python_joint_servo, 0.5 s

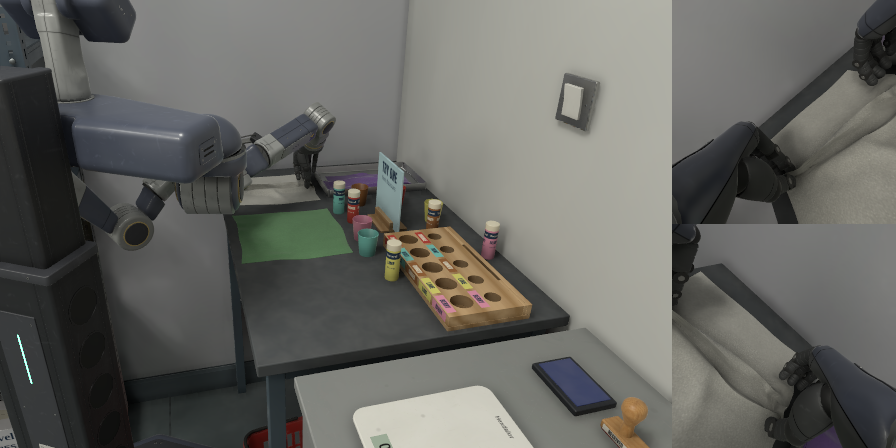R joints -18 73 57 54 -25 -84 -59, 688 -181 885, 2 -3 -100, 82 57 0, 51, tips 15 14 125, 21 79 125, 4 80 125, -12 80 122, -27 82 110. L joints -29 48 -5 78 -27 -92 45, 596 -8 881, 13 -5 -99, -94 -34 -10, 0, tips 14 -37 125, 21 -51 126, 4 -51 126, -12 -47 122, -28 -49 109. Torso joints 483. Base. Camera -693 -637 1451, 87 22 -44, 26 -96 3
right.servo_j([-0.311, 1.280, 0.993, 0.943, -0.432, -1.464, -1.037])
right.gripper.move(0.051)
right.move_thumb(0.015, 0.014, 0.125)
right.move_index(0.021, 0.079, 0.125)
right.move_middle(0.004, 0.080, 0.125)
right.move_ring(-0.012, 0.080, 0.122)
right.move_little(-0.027, 0.082, 0.110)
left.servo_j([-0.502, 0.829, -0.082, 1.356, -0.465, -1.613, 0.786])
left.gripper.move(0.000)
left.move_thumb(0.014, -0.037, 0.125)
left.move_index(0.021, -0.051, 0.126)
left.move_middle(0.004, -0.051, 0.126)
left.move_ring(-0.012, -0.047, 0.122)
left.move_little(-0.028, -0.049, 0.109)
torso.move(0.483)
base.move(0.000, 0.000, 0.000)

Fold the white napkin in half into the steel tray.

right.servo_j([-0.310, 1.263, 0.997, 0.940, -0.422, -1.449, -1.044])
right.move_index(0.021, 0.079, 0.126)
right.move_ring(-0.012, 0.080, 0.121)
left.move_thumb(0.016, -0.054, 0.120)
left.move_index(0.020, -0.042, 0.123)
left.move_middle(0.004, -0.047, 0.124)
left.move_ring(-0.012, -0.047, 0.121)
left.move_little(-0.028, -0.050, 0.109)
